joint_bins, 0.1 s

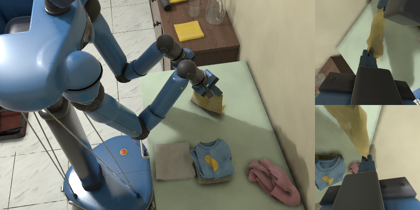R joints -21 19 123 -11 -105 -101, 568 -72 1070, 62 4 -79, 71 42 57, 2. L joints -26 13 133 -10 -108 -41, 507 44 1069, 61 -12 -79, -71 -52 -47, 3. Torso joints 685. Base. Camera 258 -890 2172, 4 58 -81, 99 -13 -5

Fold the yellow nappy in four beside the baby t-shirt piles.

130 128 133 129 126 136 1 126 132 128 123 128 116 0 128 128 128 128
